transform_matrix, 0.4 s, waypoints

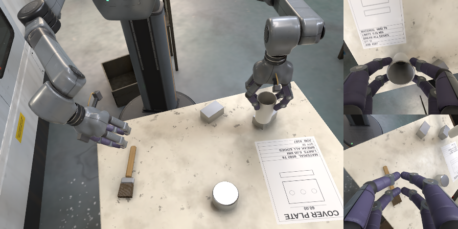R 738 116 163, -25 40 -88, 24 91 34, 0, tips 22 -9 176, 22 9 177, -22 9 176, -22 -9 176. L 560 573 152, 0 0 -100, 0 -100 0, 41, tips 22 30 175, 22 -30 175, -22 -30 175, -22 31 175. Camera 1231 419 872, -63 -16 -76, -12 99 -11
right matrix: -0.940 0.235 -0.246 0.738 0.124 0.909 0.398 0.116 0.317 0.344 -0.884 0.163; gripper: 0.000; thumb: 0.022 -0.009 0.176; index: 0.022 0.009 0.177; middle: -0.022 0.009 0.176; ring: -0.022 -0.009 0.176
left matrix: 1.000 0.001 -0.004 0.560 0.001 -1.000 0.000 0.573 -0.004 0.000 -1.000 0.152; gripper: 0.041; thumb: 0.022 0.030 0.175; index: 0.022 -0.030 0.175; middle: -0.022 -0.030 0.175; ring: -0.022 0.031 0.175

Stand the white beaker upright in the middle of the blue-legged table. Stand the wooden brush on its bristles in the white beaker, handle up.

right matrix: -0.996 0.026 -0.082 0.717 0.014 0.991 0.135 0.111 0.085 0.133 -0.987 0.110; gripper: 0.044; thumb: 0.022 -0.032 0.176; index: 0.022 0.032 0.176; middle: -0.022 0.031 0.176; ring: -0.022 -0.032 0.176
left matrix: 1.000 0.001 -0.004 0.666 0.001 -1.000 0.000 0.484 -0.004 0.000 -1.000 0.152; gripper: 0.026; thumb: 0.022 0.017 0.171; index: 0.022 -0.009 0.169; middle: -0.022 -0.010 0.169; ring: -0.022 0.010 0.169
